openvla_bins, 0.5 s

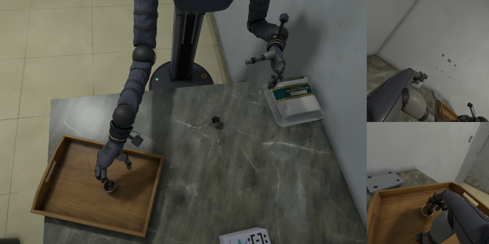R -231 184 785, 14 73 67, -76 51 -40, 69, tips 15 5 124, 21 88 125, 4 89 126, -13 89 122, -28 91 109. L 270 -179 782, -84 51 -18, -53 -70 48, 96, tips 15 12 123, 21 -106 124, 4 -106 125, -13 -107 122, -28 -104 102. Camera 899, 9 -36 -93

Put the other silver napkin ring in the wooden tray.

205 77 148 132 118 103 183 128 128 128 128 128 128 128 128 128 128 128 128 128 128 128 128 128 128 128 128 128 255 128 128 128 128 128 128 128 128 128 128 128 128 128 128 128
